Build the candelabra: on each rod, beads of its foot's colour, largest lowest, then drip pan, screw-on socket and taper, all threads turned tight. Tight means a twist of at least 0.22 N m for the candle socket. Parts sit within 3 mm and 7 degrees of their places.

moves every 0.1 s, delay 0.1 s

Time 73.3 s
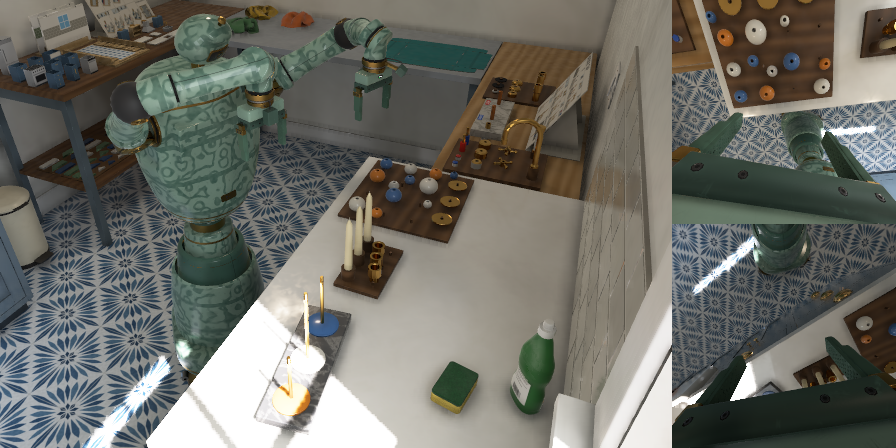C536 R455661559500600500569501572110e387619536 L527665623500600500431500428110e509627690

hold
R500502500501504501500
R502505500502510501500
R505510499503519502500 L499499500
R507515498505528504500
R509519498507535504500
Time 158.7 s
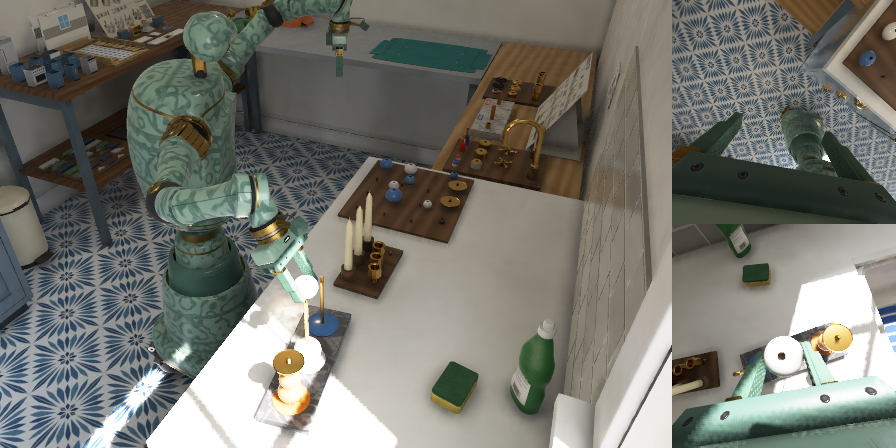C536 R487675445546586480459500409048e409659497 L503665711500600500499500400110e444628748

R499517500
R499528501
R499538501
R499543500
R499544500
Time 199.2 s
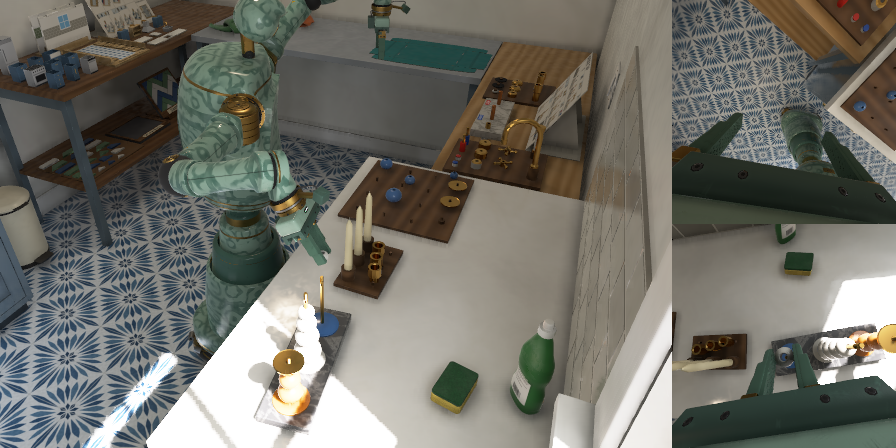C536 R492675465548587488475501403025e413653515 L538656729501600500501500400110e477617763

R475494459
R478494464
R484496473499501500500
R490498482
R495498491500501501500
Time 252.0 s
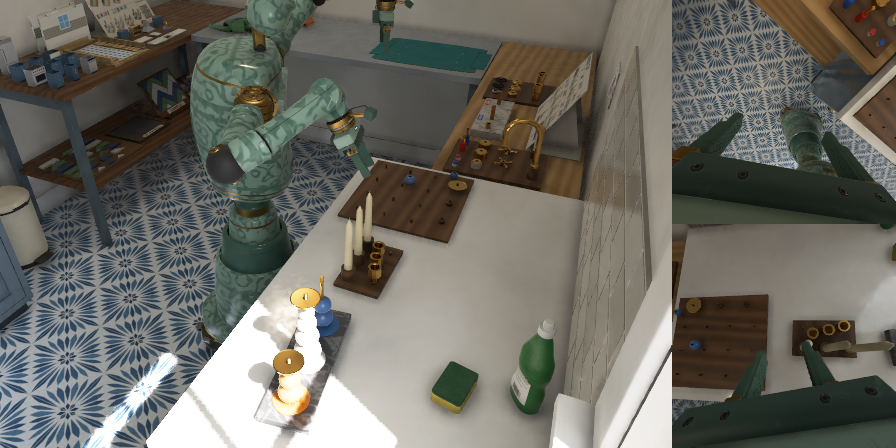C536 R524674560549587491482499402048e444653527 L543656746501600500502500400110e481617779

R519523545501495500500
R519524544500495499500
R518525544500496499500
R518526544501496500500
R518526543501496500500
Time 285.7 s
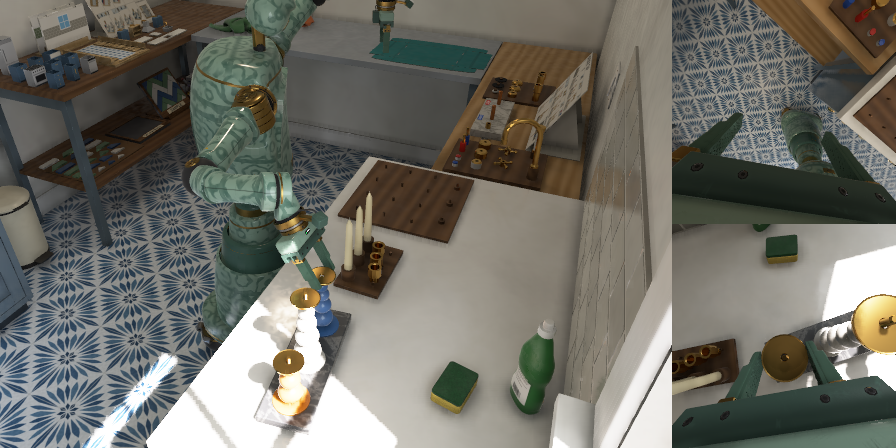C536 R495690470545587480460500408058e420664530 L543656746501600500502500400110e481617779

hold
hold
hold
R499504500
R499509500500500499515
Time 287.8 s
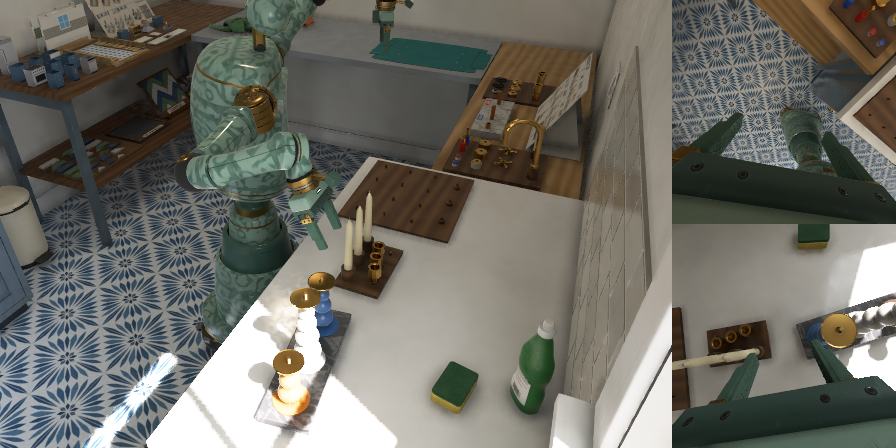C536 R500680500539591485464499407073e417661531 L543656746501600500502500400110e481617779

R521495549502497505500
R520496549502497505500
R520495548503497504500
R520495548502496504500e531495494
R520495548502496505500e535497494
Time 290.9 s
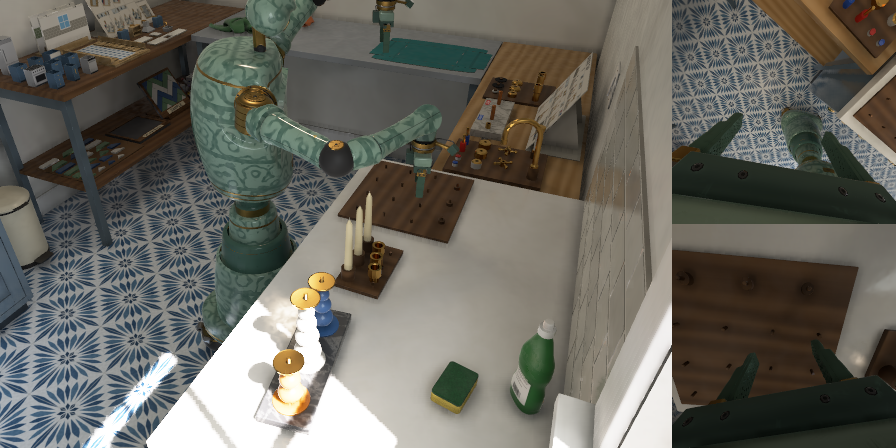C536 R561708592500600500490500400073e500662552 L543655746501600500502500400110e481616779

R499481499e497478502 L498482500e497482498
R499478500e497475502 L498478500e497479497
R500474500e497472502 L499474500e497476496
R500474500e497473502 L500475500500500499500e497477496
R499479500e497478502 L500479500e498480497
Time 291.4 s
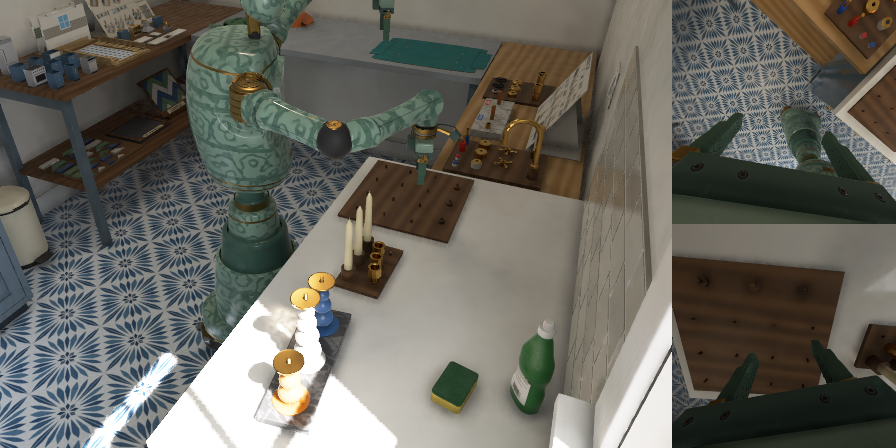C536 R561695592500600500490500400073e499647554 L543642746501600500502500400110e479604777

R499481500e497480502 L499481500500500500500e499481498
R500480500e497478502 L500480500e499480498
R500480500e498477502 L500479500e499479497
R499480500e498477502 L499479500e499480497
R499480500e498478502 L499481500e499481498
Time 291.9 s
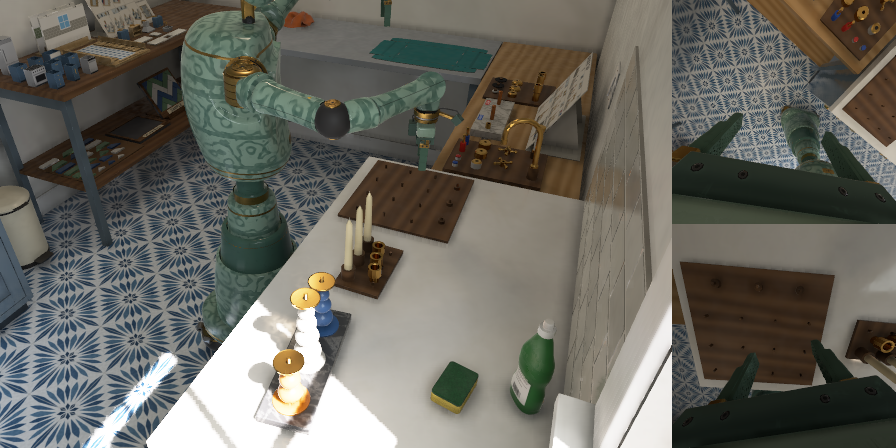C536 R561685592500600500490500400073e498635555 L543631746501600500503500400110e479593775

R500480500e498479502 L500481500e499481498
R500482500e498480502 L500482500e499481498
R500482500e498479502 L500481500e499481498
R499481500e498479502 L500480500e500481498
R499480500e498478502 L499480500e500481498
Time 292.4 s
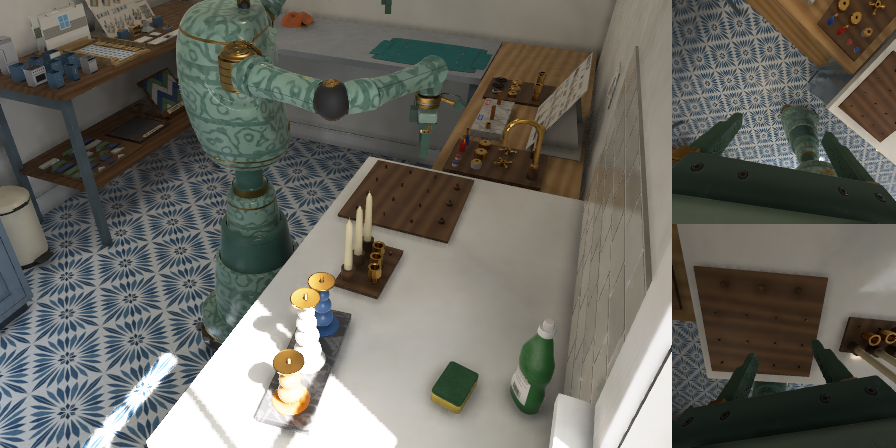C536 R561674592500600500490500401073e497624557 L543621746501600500503500400110e478583774

R500480500e499478502 L499481500e500481498
R500482500e499479502 L500482500e500482498
R500483500e499480502 L500483500e501483499
R500487500e499482502 L500487500e501485501
R500492500e499487501 L500492500e501490501
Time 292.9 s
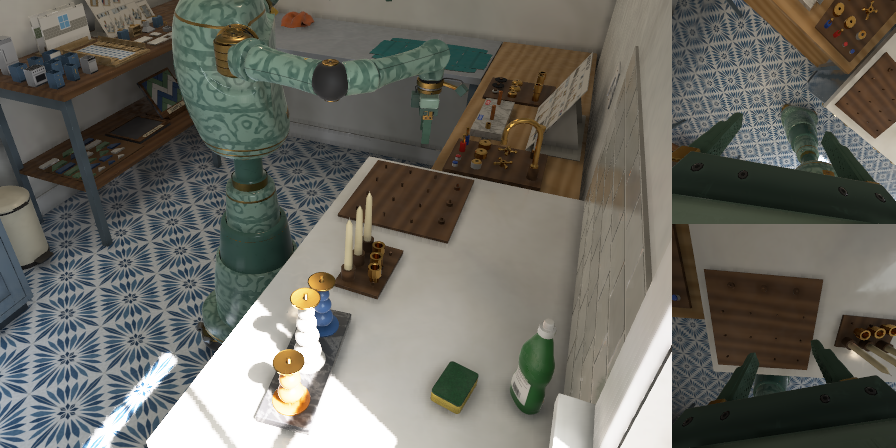C536 R561665592500600500490500400073e497612558 L543612746501600500503500400110e478573774

hold
hold
hold
hold
hold
B500499500
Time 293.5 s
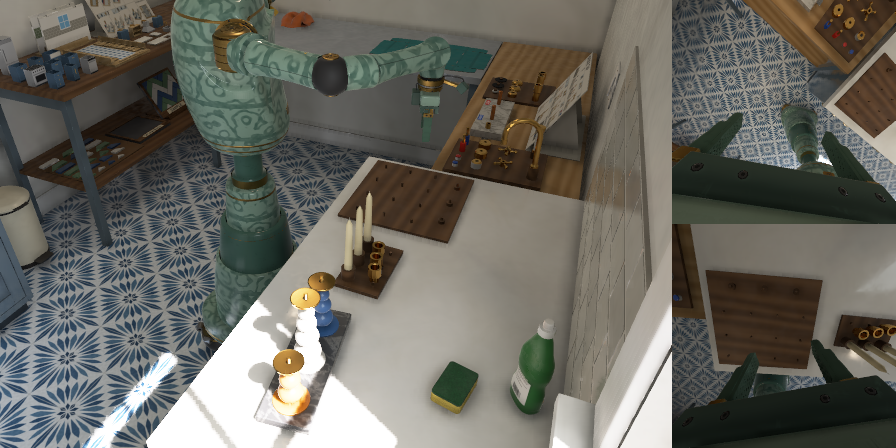C536 R561665592500600500490500400073e496611558 L543611746501600500503500400110e478572774

B498496500
B495490500
B492484500
R498499497501500500500 L497498496500500500500 B490479500
B487474500
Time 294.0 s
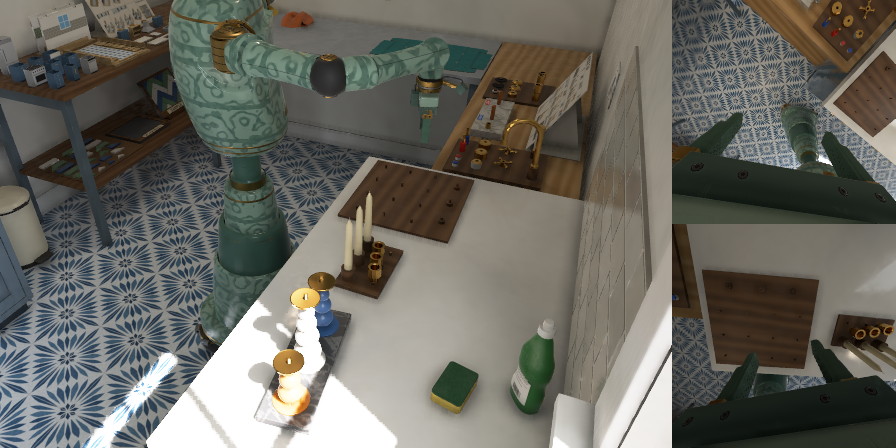C536 R559664587500600499490499400073e493611551 L541611741501600500503500400110e475572767

B485469500
B483465499
B482463499
B481460500
B480459500
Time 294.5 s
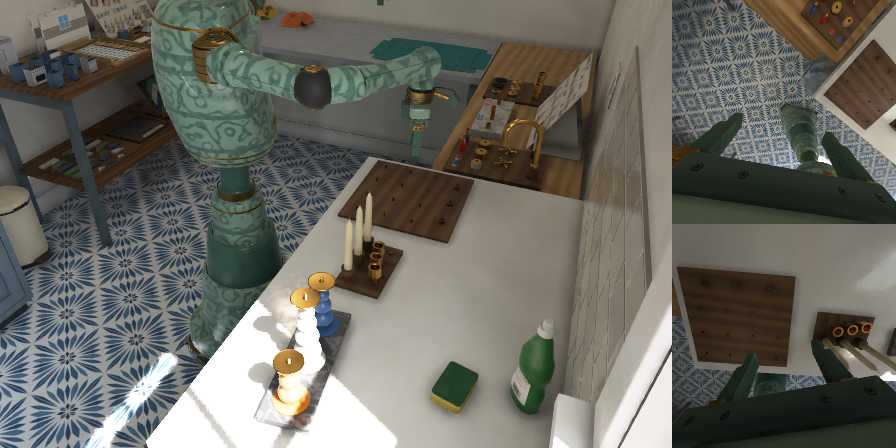C536 R550664568500600500490500401073e484611532 L532611722501600500502500400110e466572747

B479458499
B479457499
B480458500
R499500500 B481460500
B482463499
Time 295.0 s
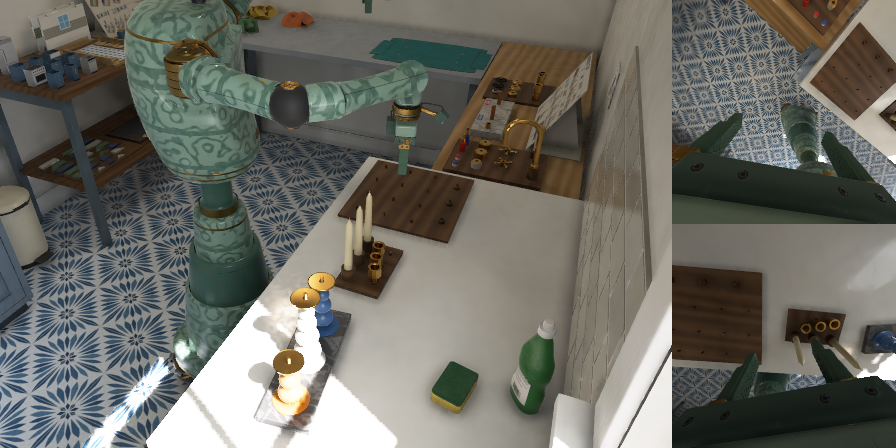C536 R539664544500600500490500401073e473611508 L522611698501600500502500400110e456572724

B484466499
L500500502 B486470500
B488474500
B490479500
R500499501 B492485500
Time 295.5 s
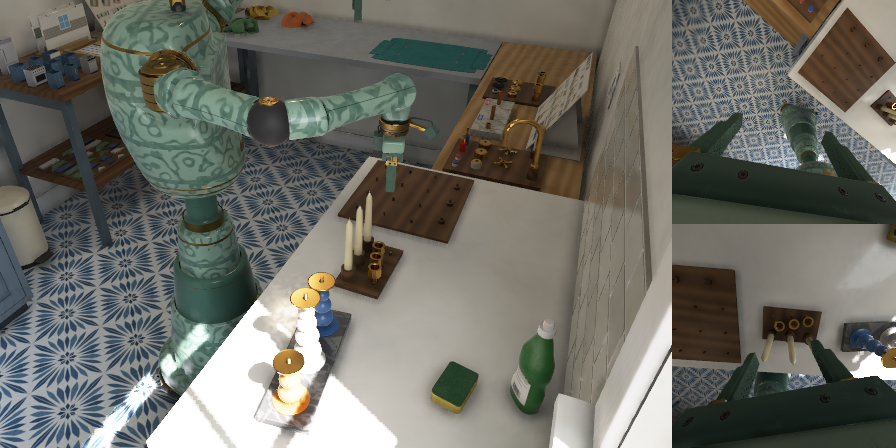C536 R531665527500600500490500401073e466611492 L514611681501600500502500400110e449572708

B495491500
hold
hold
hold
hold
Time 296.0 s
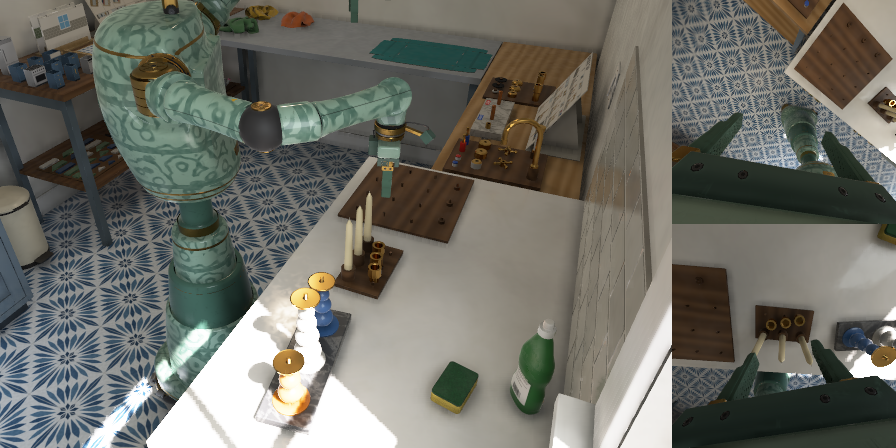C536 R530664524500600500490500401073e465611490 L513611678501600500502500400110e448572706

hold
R497502496500509500469
R496506492500519500500
R494510488500530500500
R492513485500538500500
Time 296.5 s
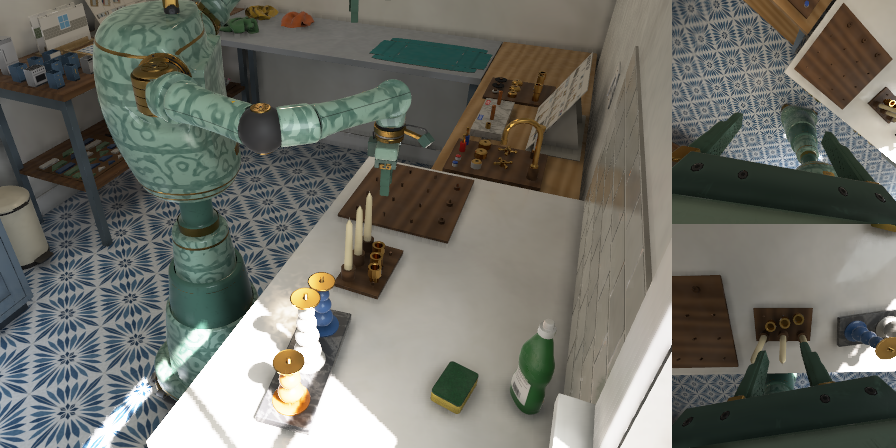C536 R529666522500600500470500405042e463613488 L513611678501600500502500400110e448572706

R491517483500543500500
R491521484500544500500
R492527486500536500500
R494533490500524500500
R497539494500512500500
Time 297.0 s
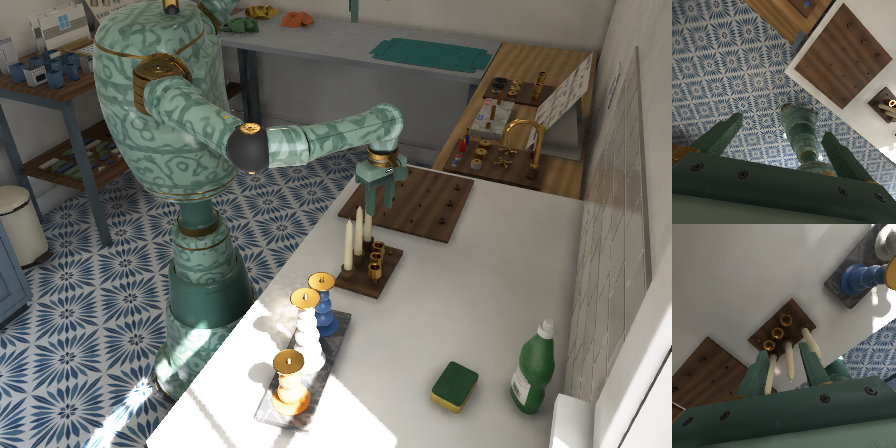C536 R525679513500600500414500449042e458622483 L513611678501600500502500400110e448572706

R498542498
R499543500
R499540500
R499531500
R500521500
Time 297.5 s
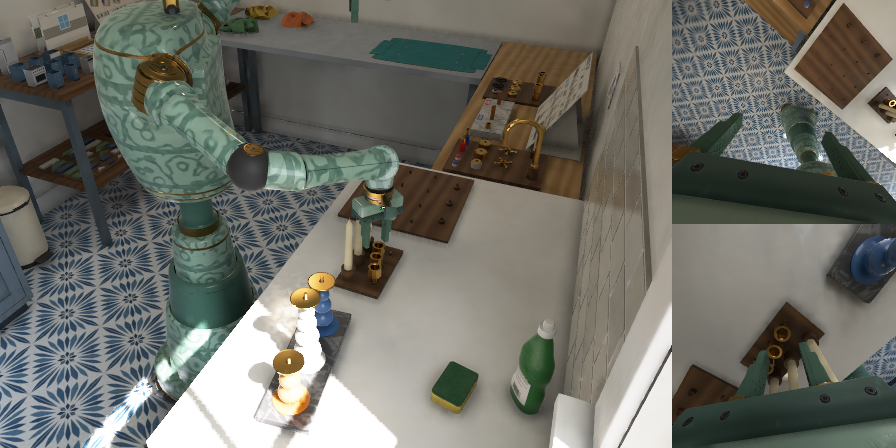C536 R524701512500600500411500454042e458633486 L513611678501600500502500400110e448572706

R500510500
hold
hold
hold
R501508501
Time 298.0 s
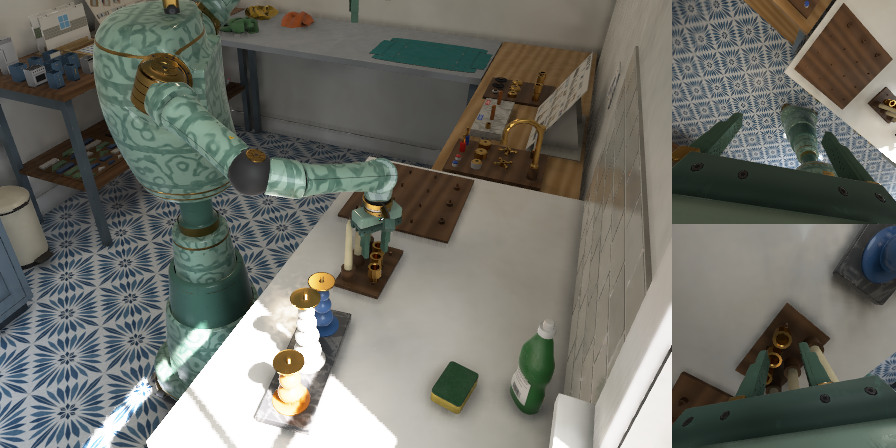C536 R524705512500600500411500454042e458634486 L513611678501600500502500400110e448572706

R501516501
R501522501
R500524500
R500522500
R500519500
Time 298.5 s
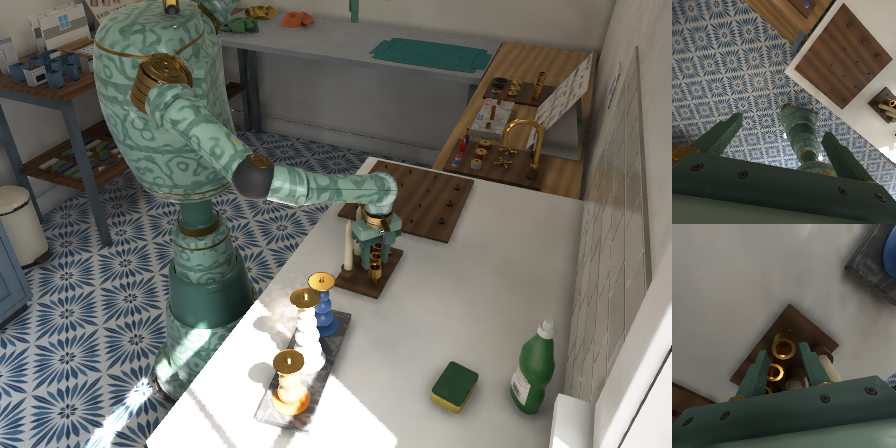C536 R525717513500600501411500454042e459640490 L513611678501600500502500400110e448572706

R499515500
R499510500
R500504500
hold
hold
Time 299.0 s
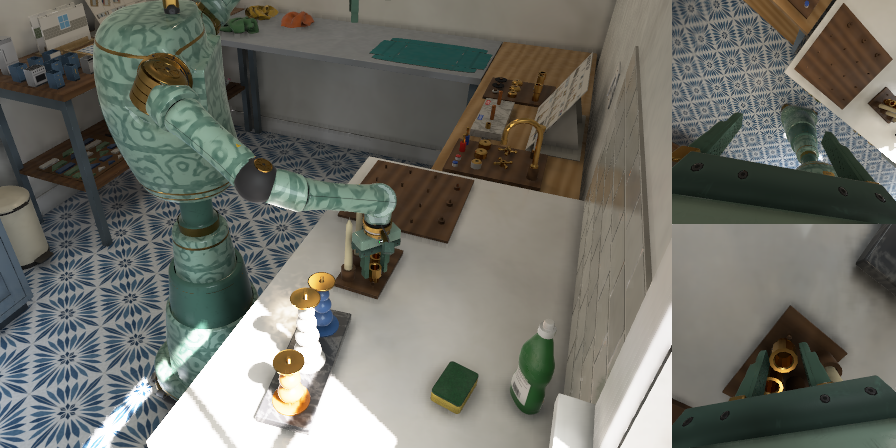C536 R525722513500600500411500454042e459642492 L513611678501600500502500400110e448572706

R499500500499500500484
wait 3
R500499500500500500492
hold
hold
R500489500
R499476500
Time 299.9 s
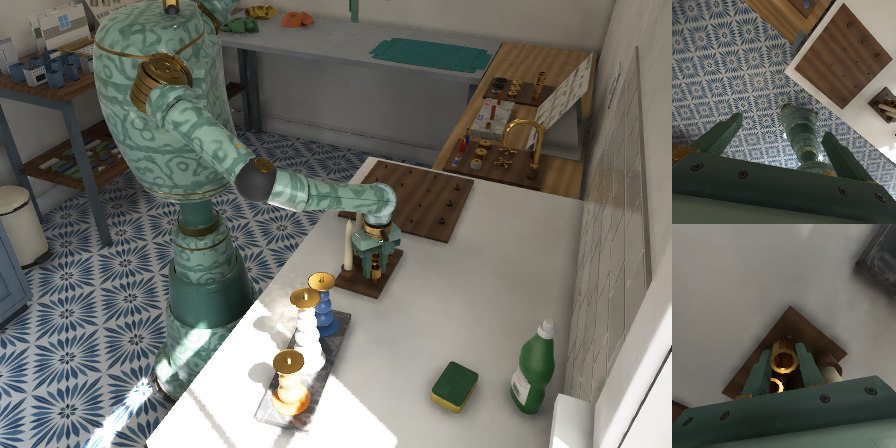C536 R525721513500600500411500454033e459641492 L513611678501600500502500400110e448572706

R498464498
R497458495501498500500
R493459486501489500500
R488465477500479500500
R484471467500471500500
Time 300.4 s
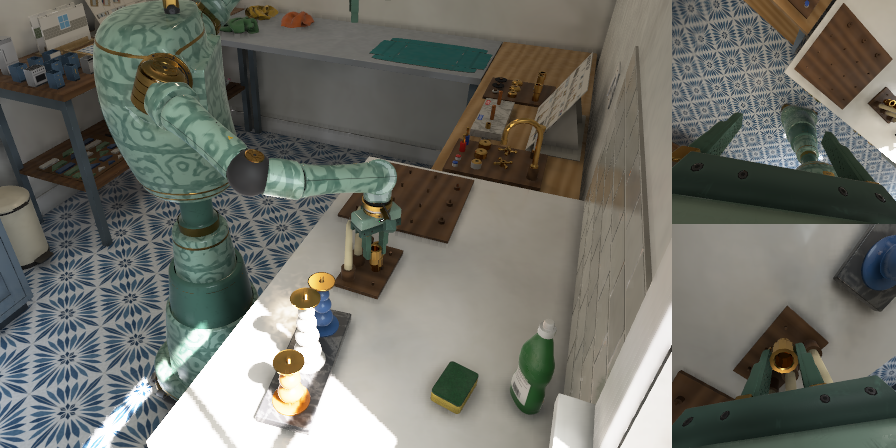C536 R523702508501600500417501444033e454630481 L513611678501600500502500400110e448572706

R481474461500467501500
R480475459500466501500
R479475459500465500500
R479475459500465500500
R479475458499465500500
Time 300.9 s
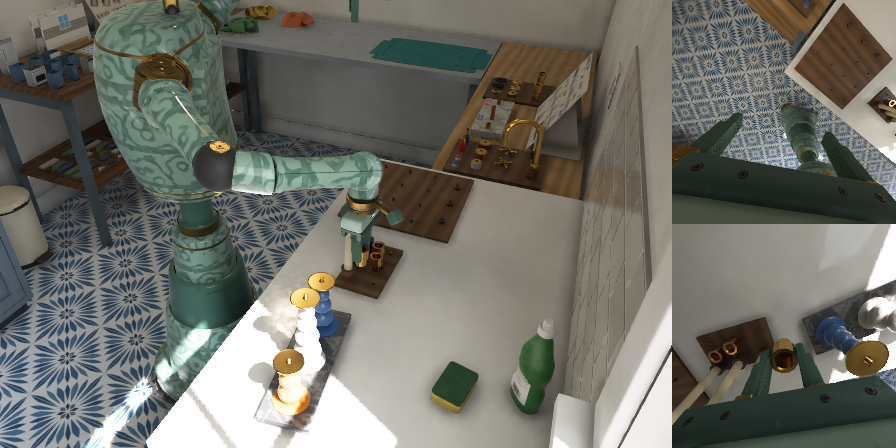C536 R512688487501600500466501406033e440620469 L513611678501600500502500400110e448572706

R480475458499465501500
R480474458500465501500
R480475459500465500500
R480476459500465500500
R479476458499463501500
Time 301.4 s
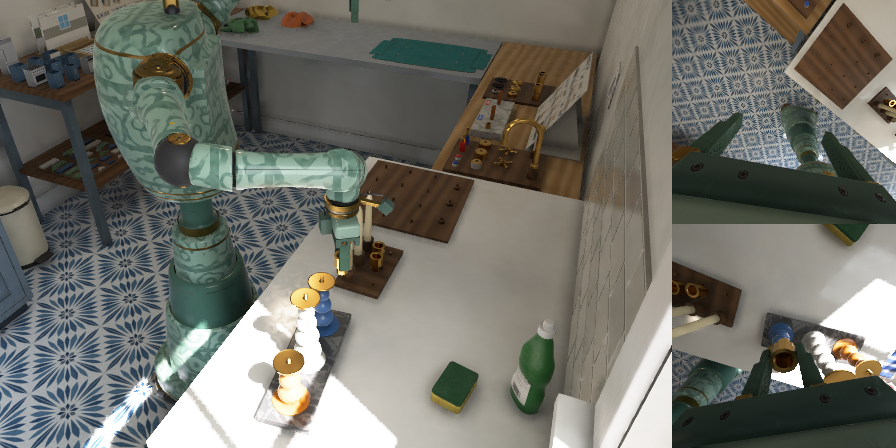C536 R501674464501600500532500405033e427614463 L513611678501600500502500400110e448572706

R480479459499461500500
R481485461500459500500
R481492461500458501500
R480502458499461501500
R479510457499465500500
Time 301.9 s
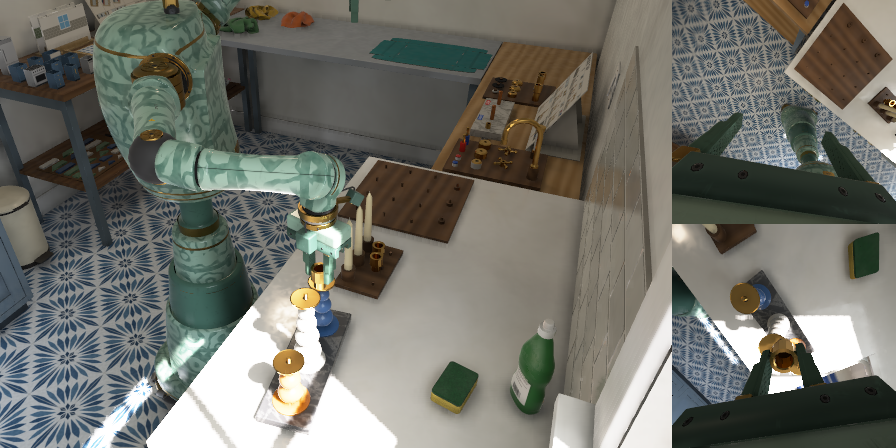C536 R491666441500600501588500452033e420612461 L513611678501600500502500400110e448572706

R479519458499466500500
R481526462499466500500
R483530466500467500500
R486528471500470500500
R491520480499479500500
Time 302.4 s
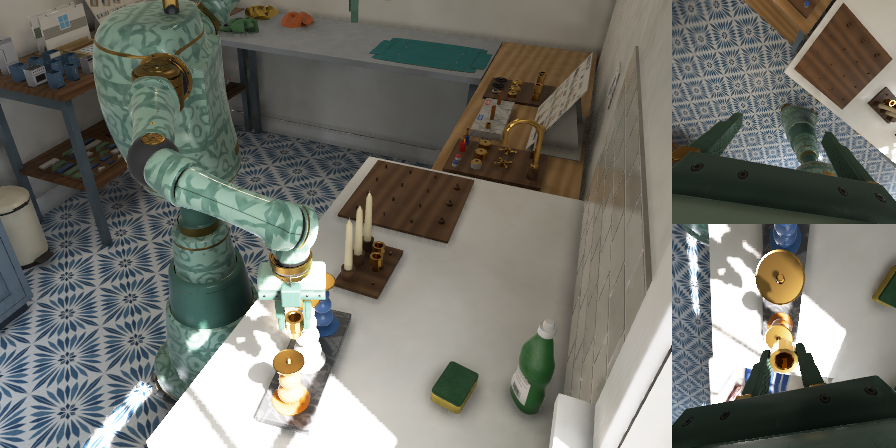C536 R480679420500600501599500513033e422615461 L513611678501600500502500400110e448572706

R495512490499487500500e507501501
R496509494500491500500e507495502
R497504495500495500500e507494502
Re502496500
hold
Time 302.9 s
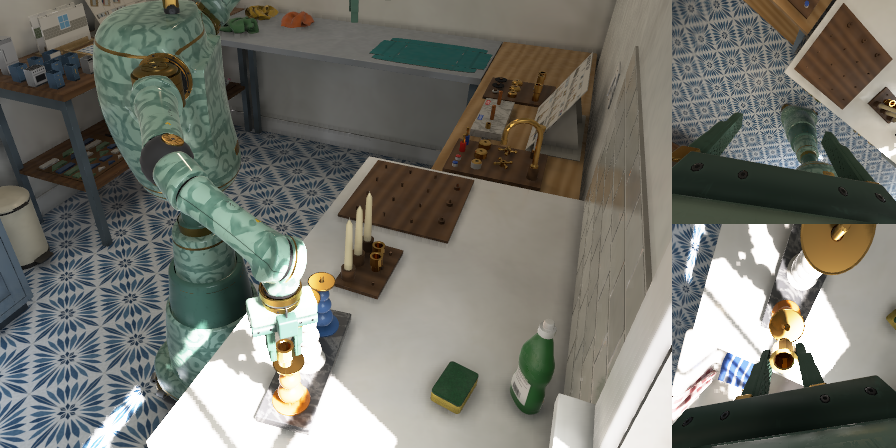C536 R478685415500600500595500532033e426614462 L513611678501600500502500400110e448572706

R499500500500500500500
hold
hold
R501501507
R502503515
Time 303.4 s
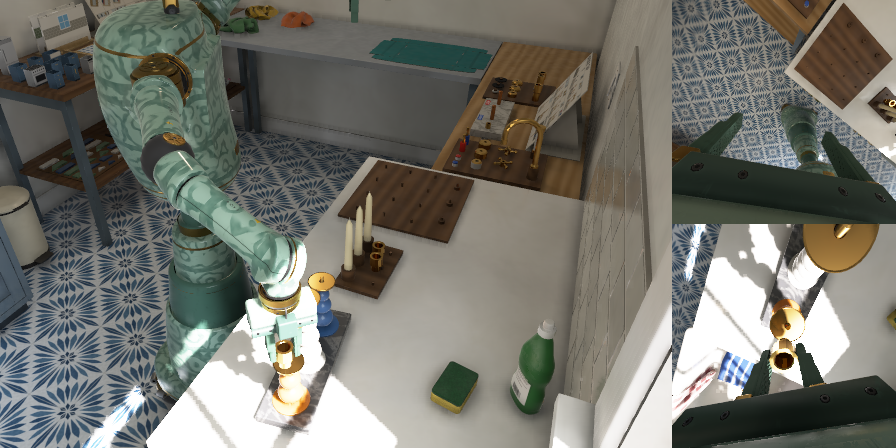C536 R478685415500600500595500532033e425614462 L513611678501600500502500400110e448572706

R502504515
R501504510
R501505505
R500506502
R500506501
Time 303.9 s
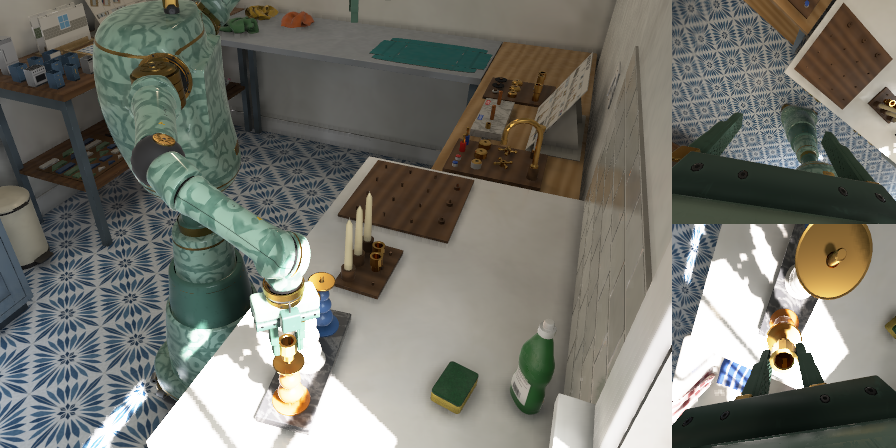C536 R479688420500600500595500532033e422614461 L513611678501600500502500400110e448572706

R499506500
hold
R500501500
hold
hold
R500501500500514500500
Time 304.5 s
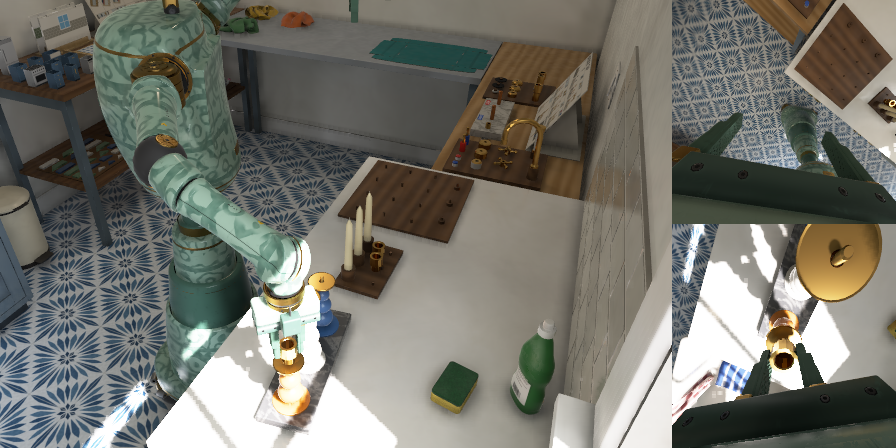C536 R479690420500600500595500532033e423615461 L513611678501600500502500400110e448572706

R500502500500530500500
R500502500500543500500
R500502500500550500500
R500502500500553500500
R500502500500554500500
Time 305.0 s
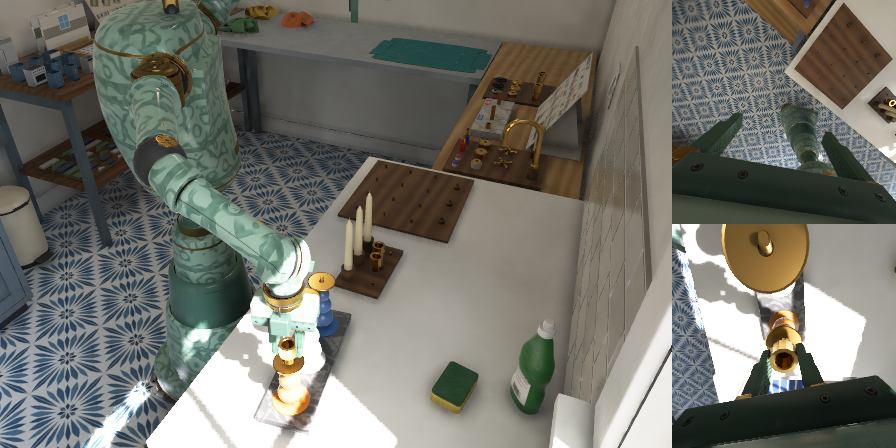C536 R479690420500600500594500465033e422615461 L513611678501600500502500400110e448572706

R500502500500554500500
R500502499500554500500
R500502499500554500500
R501502499500554500500
R501502499500554500500e501498500
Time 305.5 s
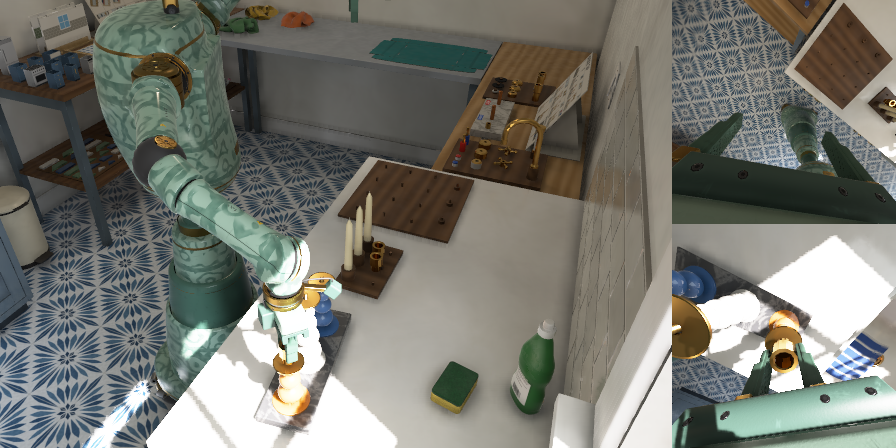C536 R479690421500600500520500402033e422615461 L512611678501600500502500400110e448572706

R501502499500555500500
R501502499500554500500
R501502499500554500500
R500502499500554500500
R500502498500553500500
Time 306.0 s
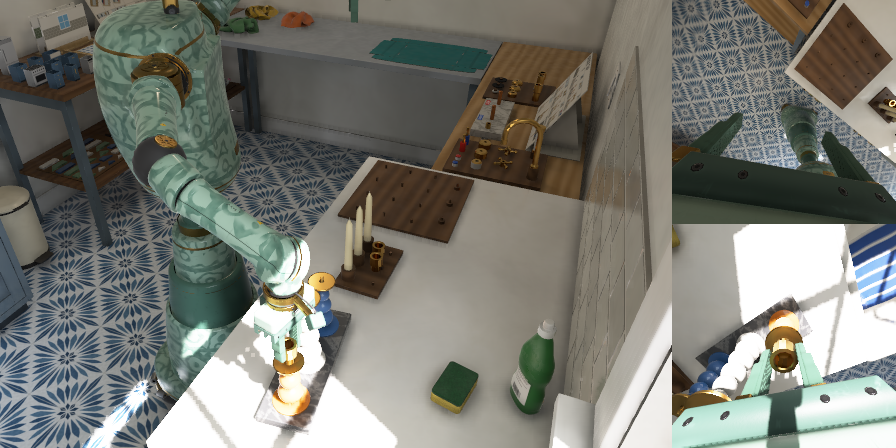C536 R479690421500600500426500432033e422615461 L512611678501600500502500400110e448572706

R500502498500554500500
R500502498500554500500
R500502498500554500500
R500502498500554500500
R500502498500554500500
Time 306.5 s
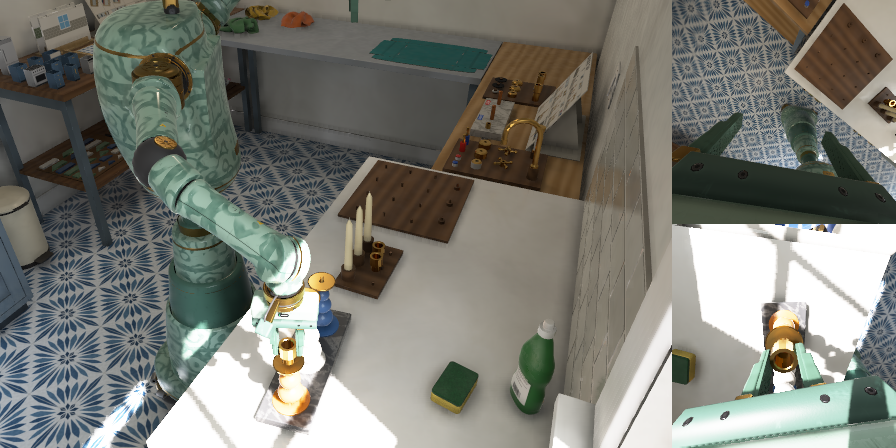C536 R479690421500600500404500527033e422616461 L513611678501600500502500400110e448572706

R500502498500554500500e502497500
R500502498500554500500
R500502498500554500500
R499502499500554500500
R499502499500555500500
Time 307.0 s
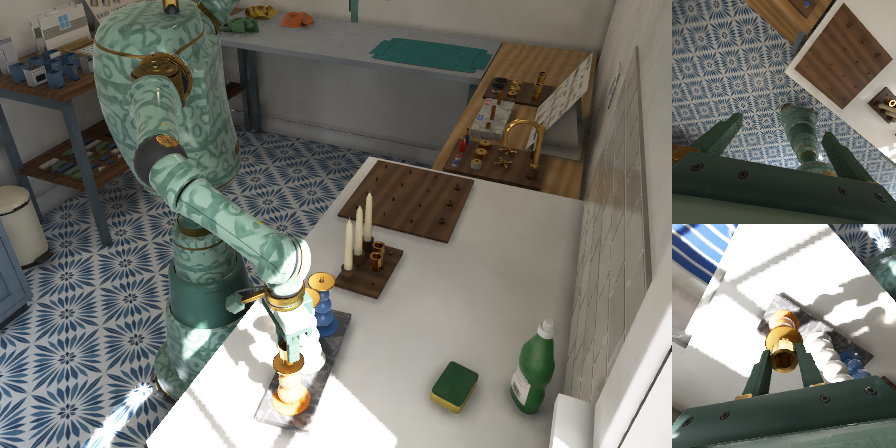C536 R479690421500600500471500596033e422615461 L513611678501600500502500400110e448572706

R499502499500554500500
R499502499500552500500
R499502499500546500500
R499502499500537500500
R499502499500522500500
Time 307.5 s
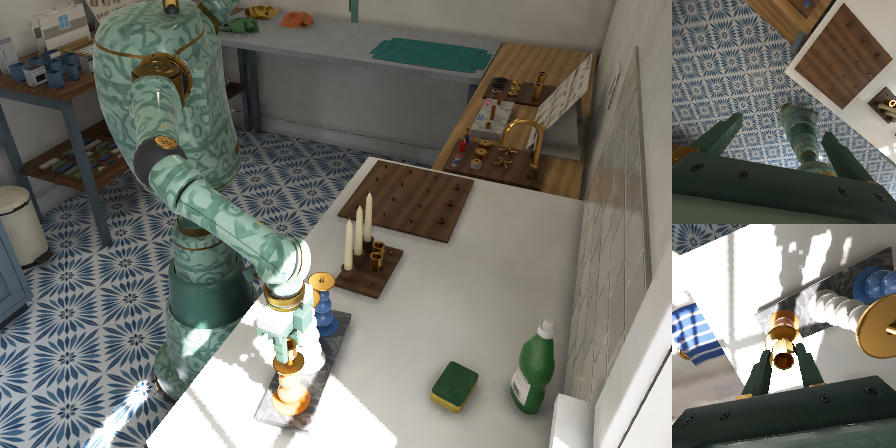C536 R479690421500600500560500580033e422615461 L513611678501600500502500400110e448572706

hold
hold
hold
R500500499
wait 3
R500500500
hold
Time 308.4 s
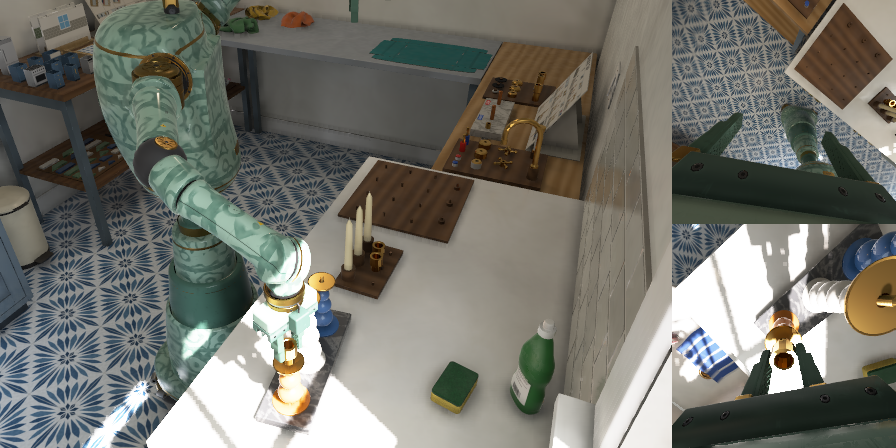C536 R479690421500600500569500572033e422616461 L513611678501600500502500400110e448572706

hold
hold
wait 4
R500501500500496500510
R500502500500491500500
R500502500500481500500
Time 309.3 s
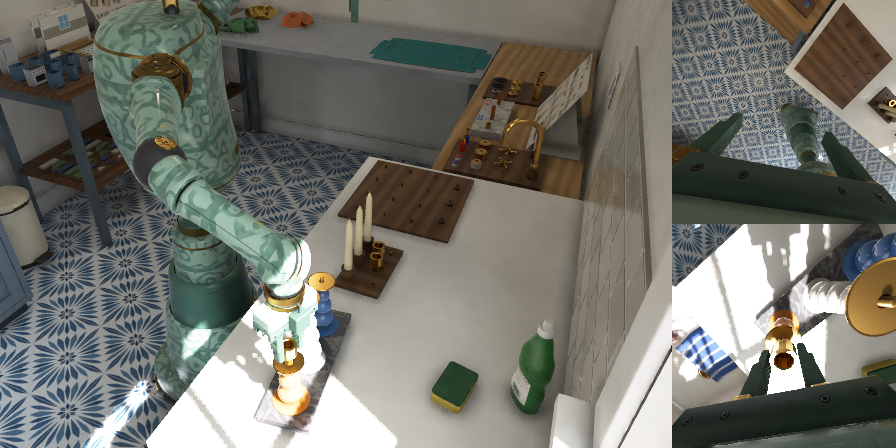C536 R479691421500600500566500575043e422616461 L513611678501600500502500400110e448572706

R499500500500469500500
R499499500500458500500
R499499500500451500500
R500500500500448500500
R500500500500447500500
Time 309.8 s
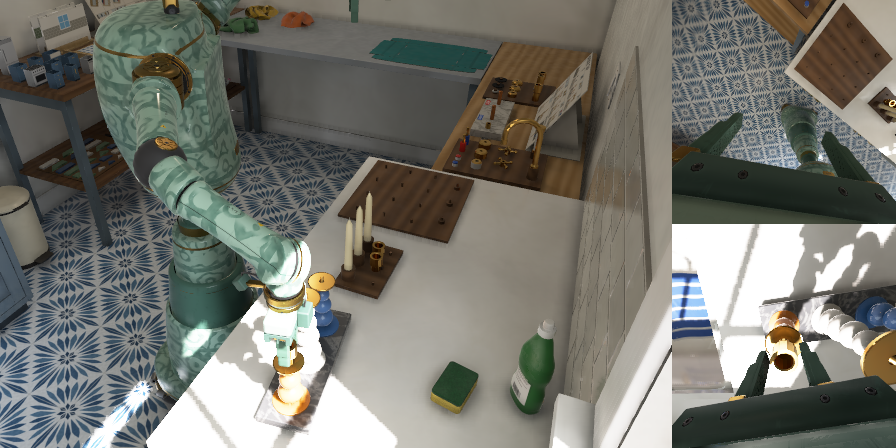C536 R479691421500600500500500600043e422616461 L513611678501600500502500400110e448572706

R500500500500447500500
R499500500500447500500
R499499500500447500500
R500499500500447500500
R500500500500447500500
